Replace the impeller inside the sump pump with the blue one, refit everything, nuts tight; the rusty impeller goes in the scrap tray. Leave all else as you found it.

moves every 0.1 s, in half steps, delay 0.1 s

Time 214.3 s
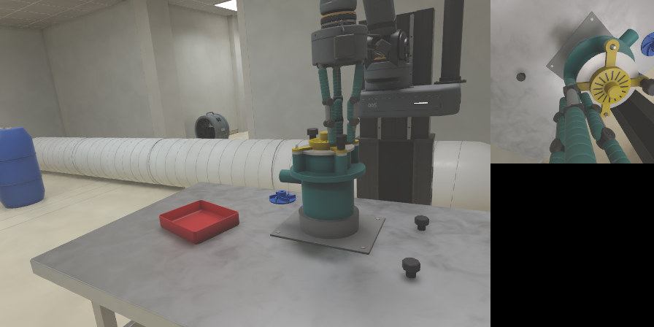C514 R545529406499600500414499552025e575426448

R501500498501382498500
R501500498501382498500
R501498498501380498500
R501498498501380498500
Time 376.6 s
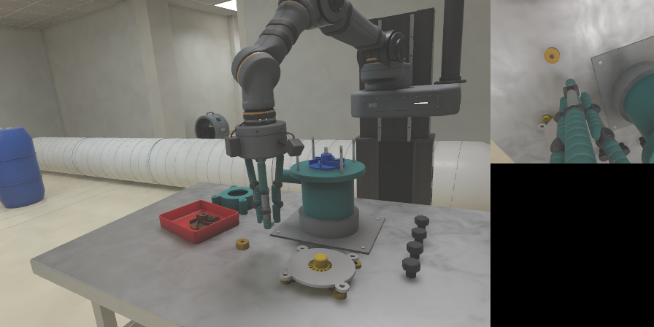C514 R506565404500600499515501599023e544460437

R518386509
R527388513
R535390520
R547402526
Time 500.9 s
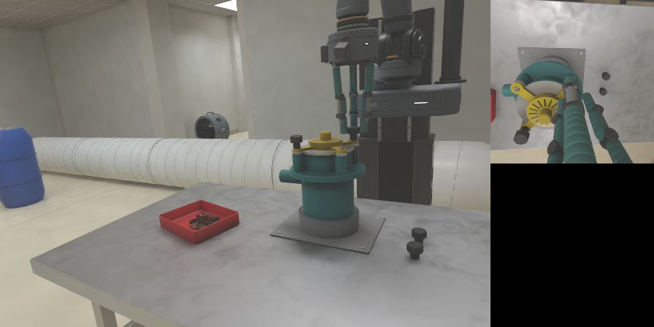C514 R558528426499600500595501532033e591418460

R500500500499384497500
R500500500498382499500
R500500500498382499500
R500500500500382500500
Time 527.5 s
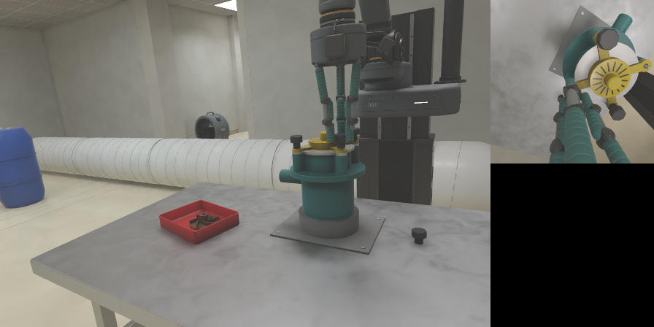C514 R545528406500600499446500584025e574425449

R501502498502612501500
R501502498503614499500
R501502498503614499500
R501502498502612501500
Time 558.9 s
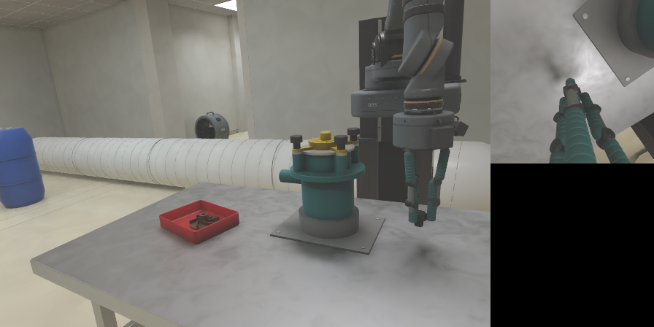C514 R581567397500600499411500546025e587442422

R485384517503440499500
R478384522503440499500
R470388530503440499500
R462392537501440498500
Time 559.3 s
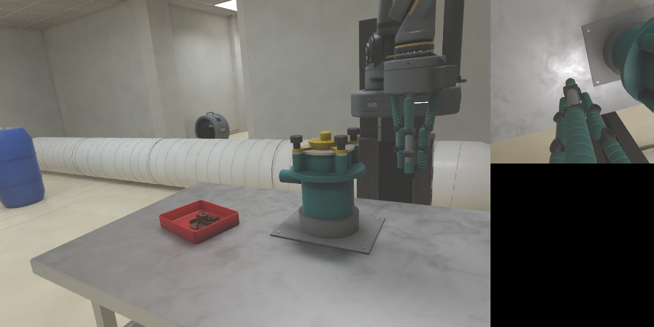C514 R577542401500600499400500502025e588427439

R454400544501440498500
R445408553503440499500
R436420562503440499500
R427436571503440499500
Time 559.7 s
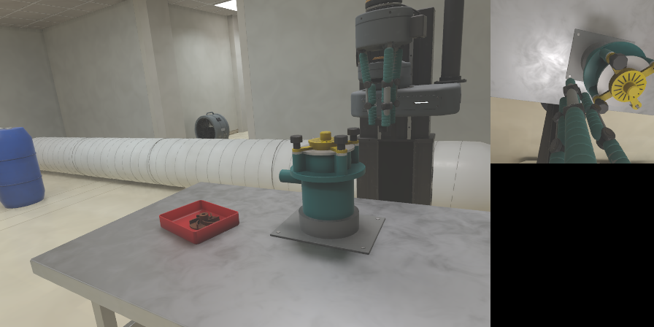C514 R566520412500600499409500458025e585419458

R420456576503440499500
R417476582500438500500
R421502579500440500500
R428528574502440501500
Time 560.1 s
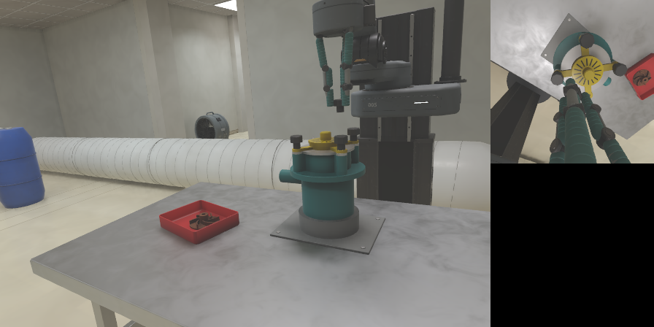C514 R549512428500600499437499422025e578417474

R444546555502442501500
R464550531500448500500
R483540516500458500500
R495528506499472502500
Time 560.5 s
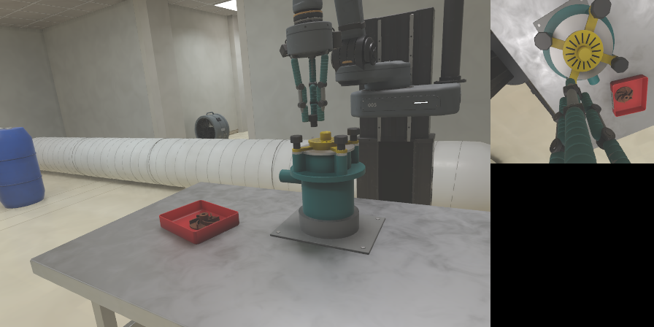C514 R538522439501600500474500403025e570418478

R499516502499486502500
hold
hold
R500500500500500500500
hold
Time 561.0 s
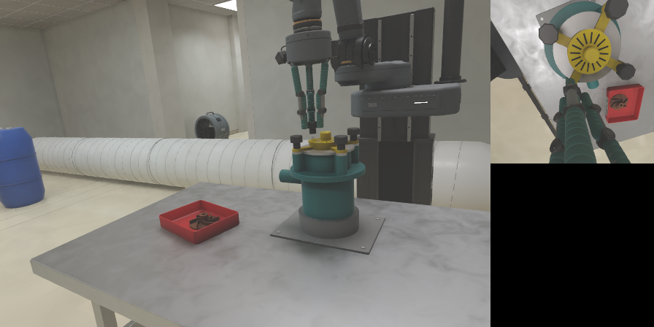C514 R538525439500600500484500401025e568418478

hold
R500504500
R499508502
R499512502
R500514500
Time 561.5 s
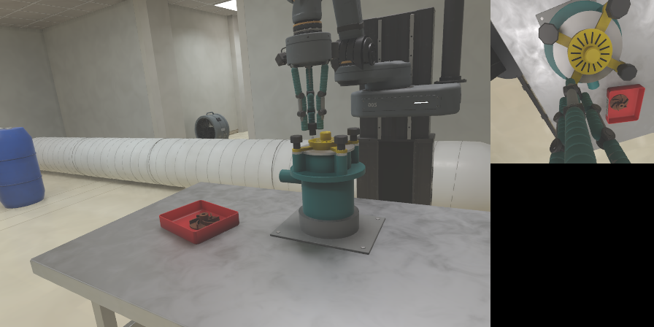C514 R538526439500600500484500401025e567418477

R500512500
R500508500500512500500
R501504498500532500500
R501504498500562500500
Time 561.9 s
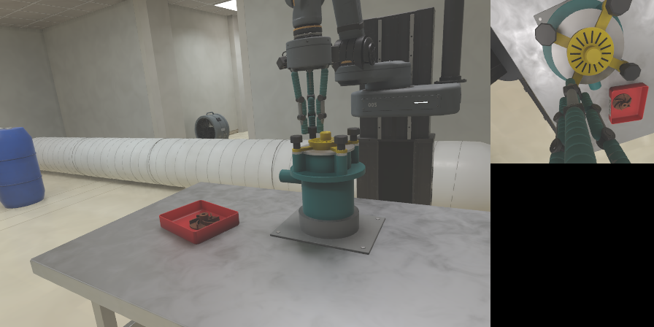C514 R538528439500600500477500403025e567419476

R501504498500590500500
R501504498502608501500
R499504497502612501500
R498504499502614501500
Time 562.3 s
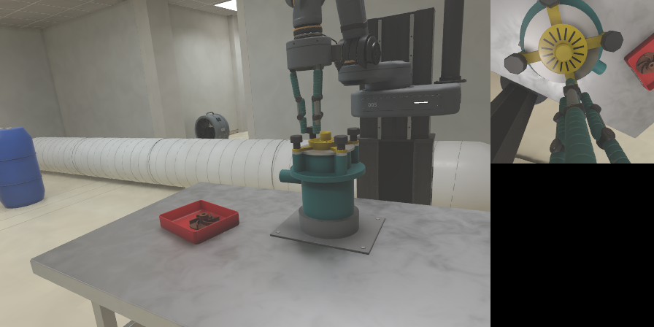C514 R538528439500600500420500440025e568418475

R500504500502614501500
R500504500502616501500
R500504500502614501500
R500504500502614501500
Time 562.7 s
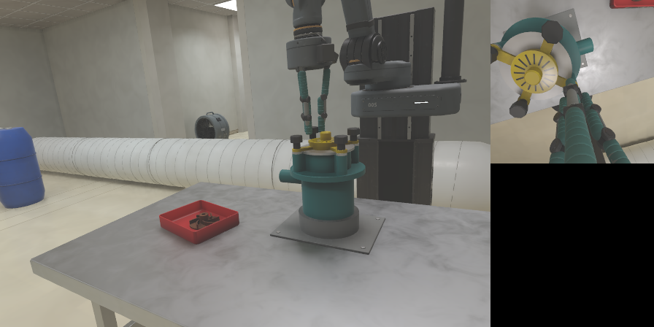C514 R538528439500600500405500531025e571418472

R500504500502614501500
R500504500502616501500
R500504500502614501500
R500504500502614501500
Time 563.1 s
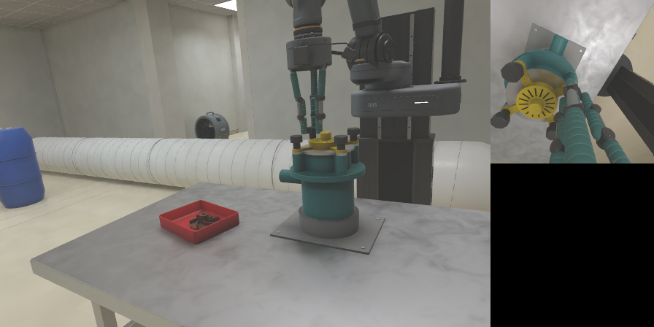C514 R538528439500600500452500588025e573418470

R500504500503616499500
R502504501503614499500
R502504501502614501500
R502504501503614499500
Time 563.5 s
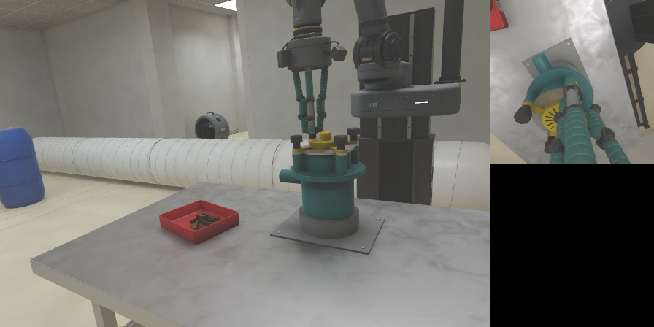C514 R538528439500600500535500594025e575419467

R502504501503616499500
R503504499502616501500
R503502499503614499500
R503502499501614498500
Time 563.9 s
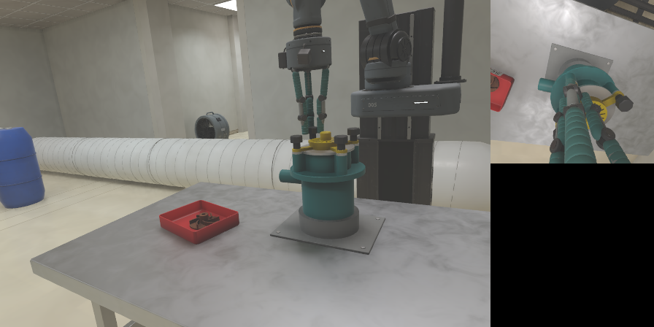C514 R537528439500600500594500534025e577419465

R503502499502614501500
R503502499503602499500
R503502499501580498500
R503502499500554500500
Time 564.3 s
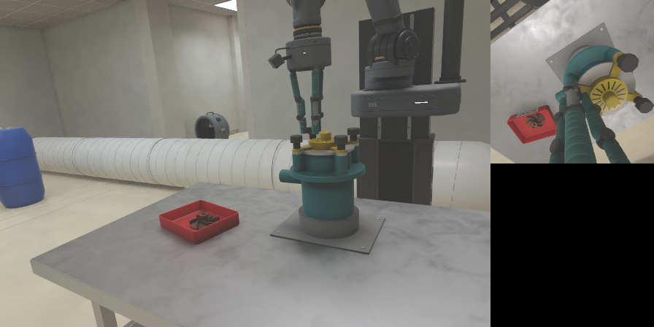C514 R537528440500600500588500452025e579420463

R503502499500524500500
hold
hold
R503502499501494498510
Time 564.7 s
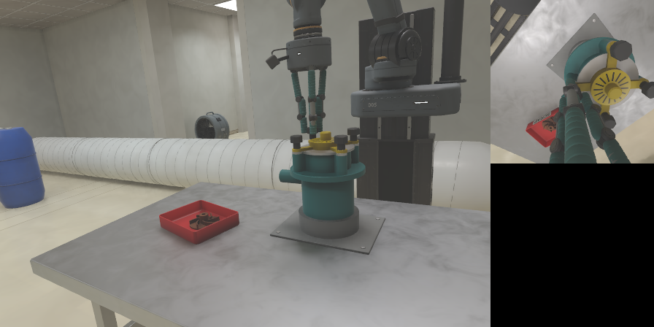C514 R537528440500600500582500443025e580420463

R503502499501480498508
R501502498500440500500
R500500500500402500500
R500500500498386499500
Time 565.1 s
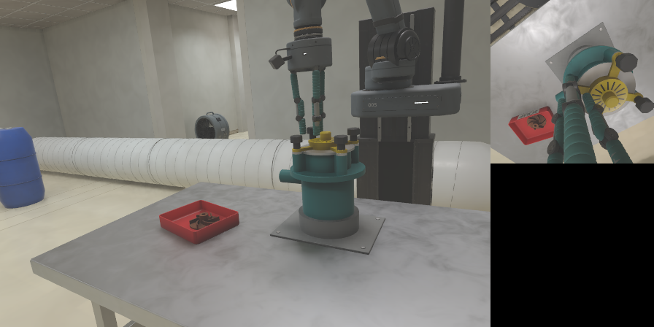C514 R538529439500600500596500471033e579420463

R500500500498382499500
R498500499498380499500
R500500500500382500500
R500500500498382499500
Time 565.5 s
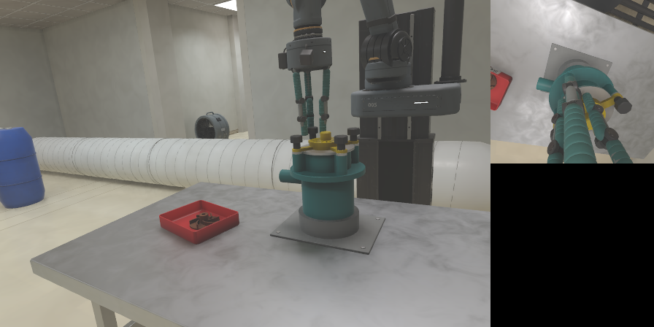C514 R538529439500600500582500557033e577419465

R500498500498382499500
R499500502498382499500
R499500502500382500500
R498500499500382500500
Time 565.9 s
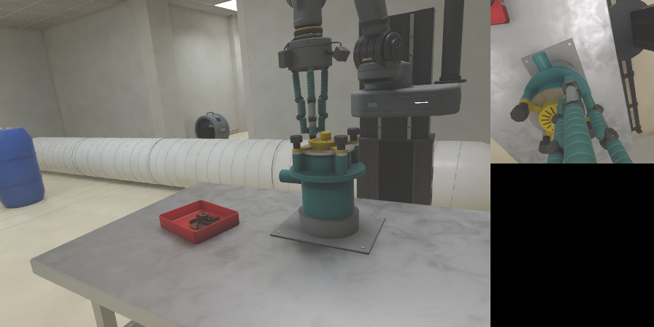C514 R538529439500600500507500600033e575419467

R500500500499382497500
R500500500499382497500
R500500500498382499500
R500500500498382499500
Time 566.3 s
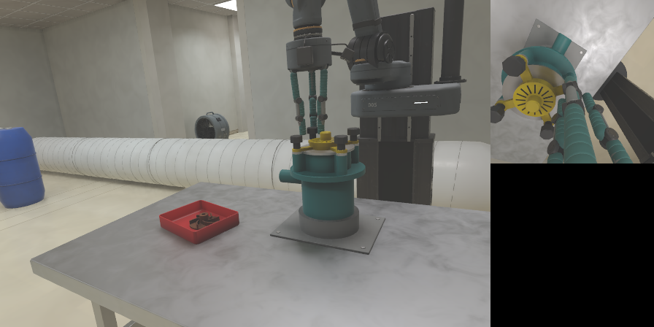C514 R538528439500600500426500567033e573418470

R500500500500384500500
R500500500500382500500
R500500500501382498500
R500500500499382497500
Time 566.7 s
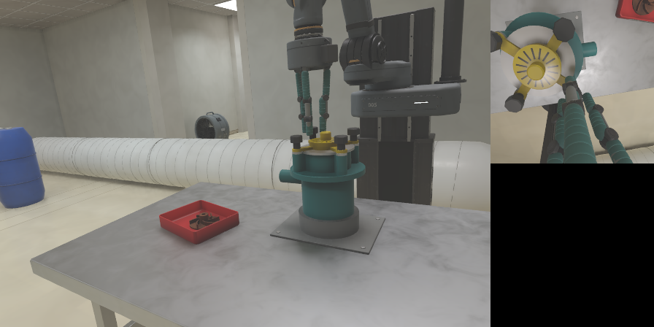C514 R538528439499600500401499484033e571418472

R498500499498382499500
R499500502498382499500
R500500500500384500500
R500500500500394500500
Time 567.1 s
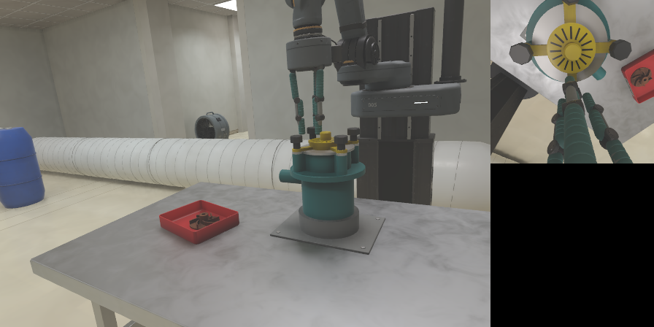C514 R538528439500600500451500413033e568418475

R500500500501412498500
R500498500499446497500
R500500500498482499500
hold
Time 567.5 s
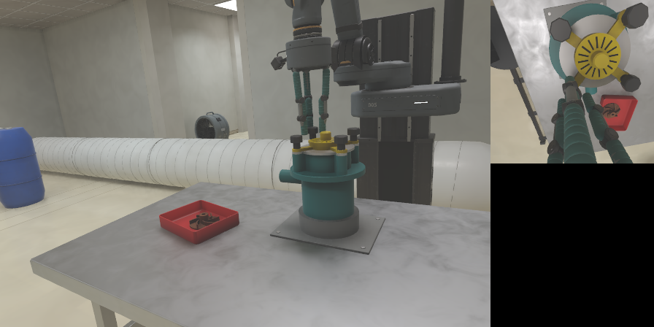C514 R538528439500600500502500400033e566419477

hold
R500500500500508500483
R500500500500520500500
R500500500502558501500
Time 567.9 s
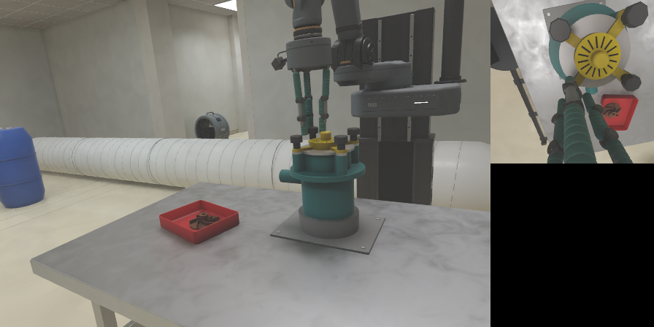C514 R538528439500600500495500400029e566419477

R500500500502598501500
R498500499500614500500
R500500500500618500500
R500500500502618501500
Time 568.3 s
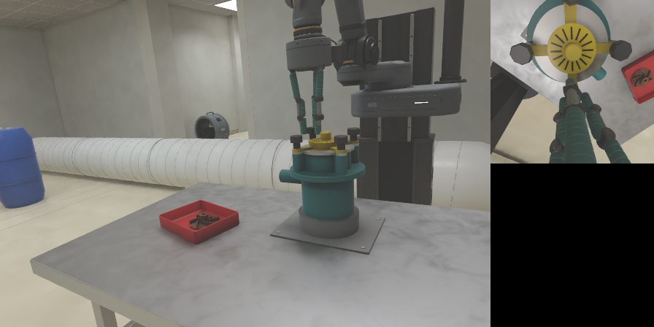C514 R538528439500600500433500426026e567419475

R500500500502618501500
R500500500502618501500e517500484
R500500500502618501500
R500500500502616501500
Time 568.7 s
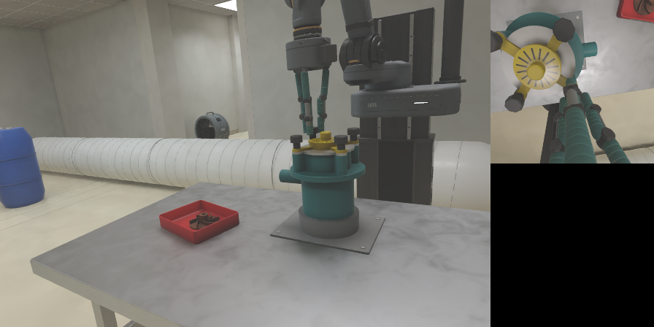C514 R538529439500600500400500506025e570418472

R502500501502616501500
R502500501502616501500
R502500501502618501500
R502500501502618501500
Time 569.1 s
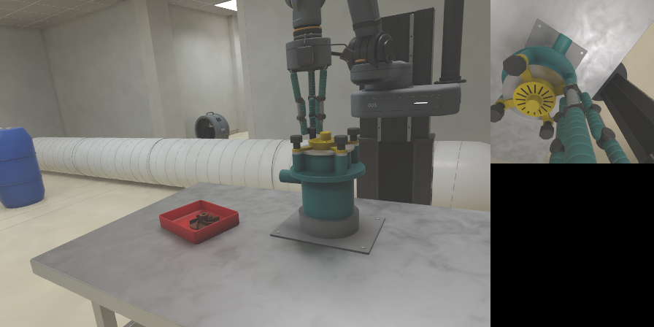C514 R537529439500600500442500581025e573418470

R503500499503618499500
R503500499503616499500
R503500499502616501500
R503500499502618501500
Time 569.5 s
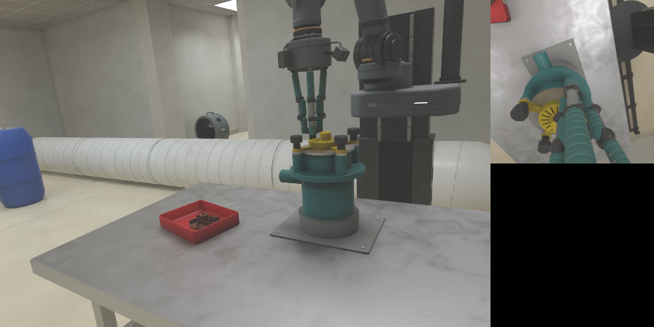C514 R537529440500600500527500596025e575419467

R501500498503616499500
R501500498503618499500
R501500498502618501500
R501500498502616501500
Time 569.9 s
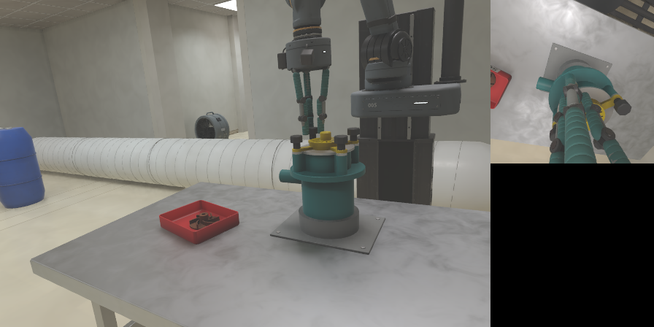C514 R538529440500600500592500540025e577420465

R501500498502614501500
R501500498502596501500
R501500498503570499500
R501500498503538499500
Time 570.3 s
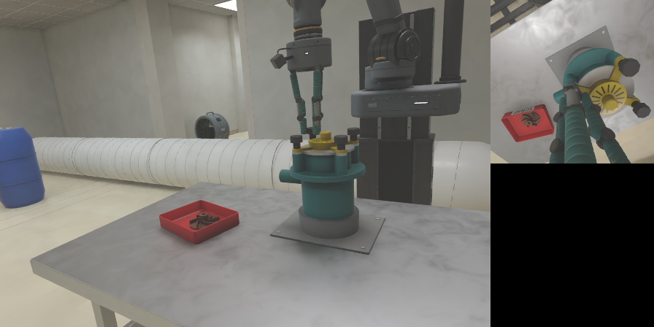C514 R538529440500600500594500465025e579420464

hold
R501500498500502500500
hold
hold
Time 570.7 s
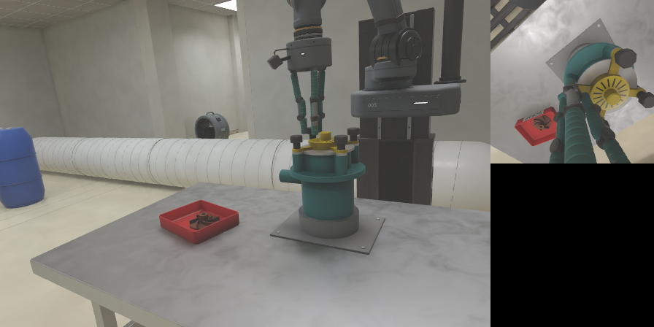C514 R538529440500600500589500455025e580420463

R501500498500492500510
R501500498500478500508
R500500500500442500500
R497500501500404500500
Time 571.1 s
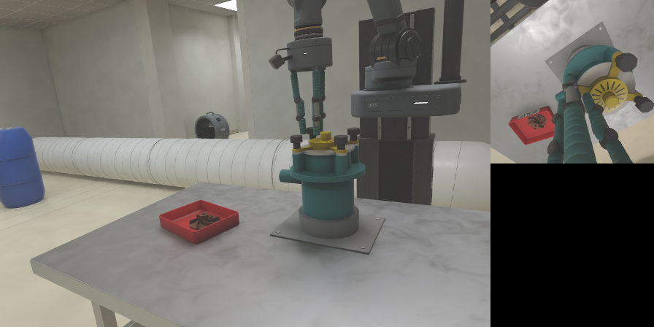C514 R538529439500600500594500467033e580420463

R497500501500386500500
R500500500501382498500
R500500500499382497500
R500500500498384499500
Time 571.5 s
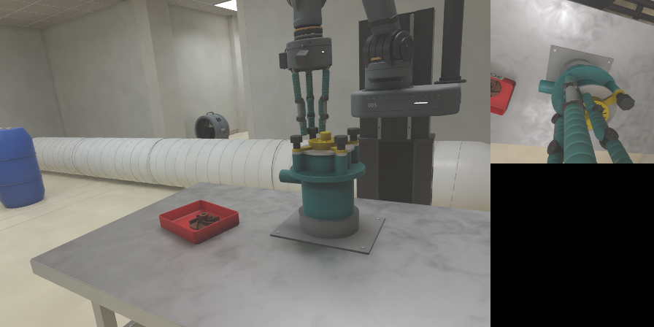C514 R538529439500600501587500549033e578420464

R499500502498384499500
R500500500498384499500
R500500500498382499500
R500500500500382500500
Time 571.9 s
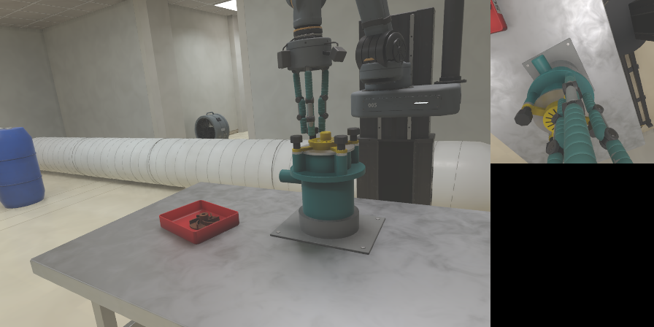C514 R538529439500600500517500599033e576419467

R500500500500382500500
R500500500499384497500
R500500500499384497500
R500500500498384499500
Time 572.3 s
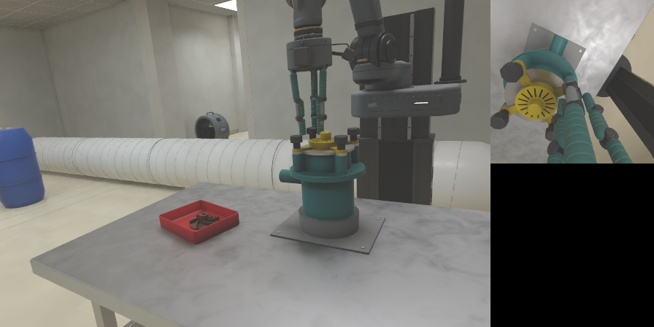C514 R538529439500600500434500575033e574419469

R500500500500382500500
R500500500500384500500
R500500500499384497500
R499500502499384497500
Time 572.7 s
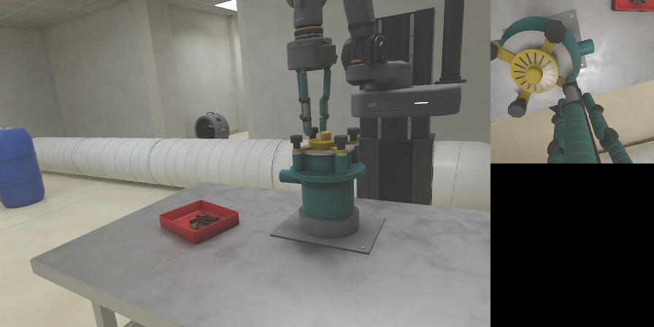C514 R538529439499600500400499496033e571418472

R497500501498382499500
R500500500500382500500
R500500500500382500500
R500500500498386499500
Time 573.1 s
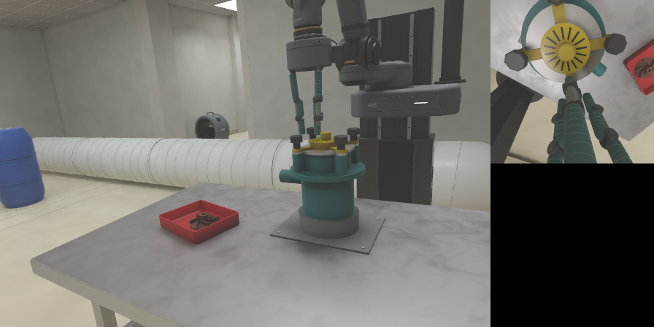C514 R538529439500600500440500420033e568419474

R500500500499404497500
R500500500500430500500
R500500500500462500500
R500500500
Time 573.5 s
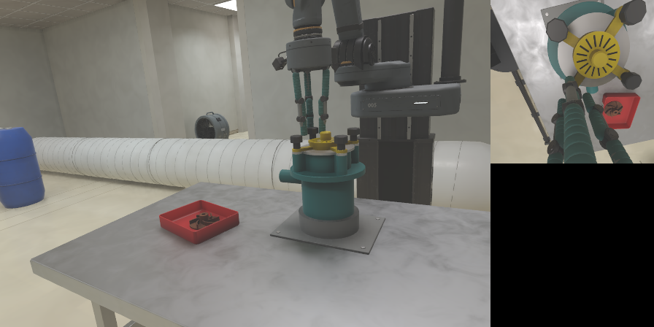C514 R538529439500600500500500400033e567419476

hold
hold
R500500500500506500483
R500500500500520500500
